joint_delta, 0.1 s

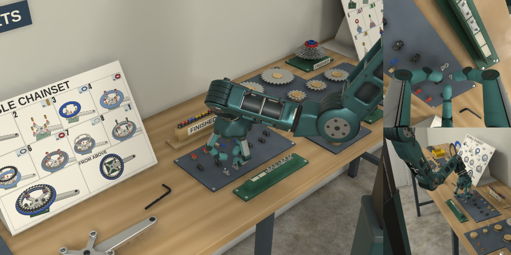R joints -77 19 81 -40 -105 -88, 232 373 34, -1 0 -100, -92 39 1, 23, tips 0 -20 136, 17 10 137, -17 10 137. Torso joints 795. Base. Camera -808 364 843, 82 9 -56, 9 -100 -3

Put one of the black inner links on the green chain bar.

R514603305537460707500t500500501i500500500m499501500 B500500500
